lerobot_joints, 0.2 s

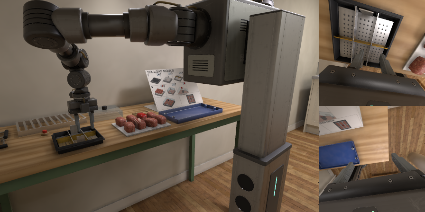R joints -29 127 23 115 -65 24 137, 428 -466 1163, 0 0 -100, 0 -100 0, 110. L joints 95 70 -117 109 -67 -6 -56, 409 486 945, 1 -1 -100, -6 -100 1, 46. Torso joints 838. Base. Camera -410 699 1237, 77 -58 -25, -60 -80 -2
{"right_j1.pos": -29.1, "right_j2.pos": 127.4, "right_j3.pos": 22.9, "right_j4.pos": 114.9, "right_j5.pos": -65.1, "right_j6.pos": 24.0, "right_j7.pos": 137.2, "right_grip.pos": 100, "left_j1.pos": 94.6, "left_j2.pos": 69.8, "left_j3.pos": -117.2, "left_j4.pos": 108.8, "left_j5.pos": -67.2, "left_j6.pos": -5.7, "left_j7.pos": -55.9, "left_grip.pos": 42, "t1.pos": 838.0, "forward.pos": 0.0, "left.pos": 0.0, "turn_left.pos": 0.0}

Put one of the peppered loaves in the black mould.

{"right_j1.pos": -29.1, "right_j2.pos": 127.7, "right_j3.pos": 22.9, "right_j4.pos": 114.3, "right_j5.pos": -65.2, "right_j6.pos": 24.5, "right_j7.pos": 136.8, "right_grip.pos": 100, "left_j1.pos": 99.2, "left_j2.pos": 64.9, "left_j3.pos": -118.0, "left_j4.pos": 112.0, "left_j5.pos": -70.2, "left_j6.pos": -3.3, "left_j7.pos": -45.1, "left_grip.pos": 42, "t1.pos": 835.0, "forward.pos": 0.0, "left.pos": 0.0, "turn_left.pos": 0.0}
